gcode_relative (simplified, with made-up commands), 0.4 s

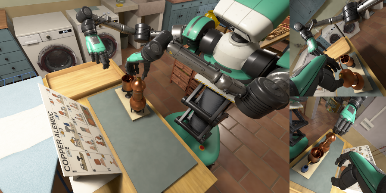R 541 -413 251, -1 2 -100, 17 99 2, 40, tips 15 20 124, 24 74 126, 7 74 125, -10 40 66, -22 39 60. L 474 -210 278, 4 0 -100, 0 100 0, 28, tips 15 -26 124, 21 -68 125, 4 -69 125, -13 -68 122, -28 -71 110. Camera 818 180 694, -48 -49 -73, -75 66 5

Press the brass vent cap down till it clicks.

T1 G91 G1 X0.0 Y0.0 Z0.0 A0.0 B0.0 C0.0 S40.2
T2 G91 G1 X0.1 Y0.0 Z3.1 A0.0 B0.0 C0.0 S29.0
T2 M100 (thumb) 3.8 -0.8 1.0
T2 M100 (index) 0.0 -5.3 1.0
T2 M100 (middle) 0.0 -0.9 0.0
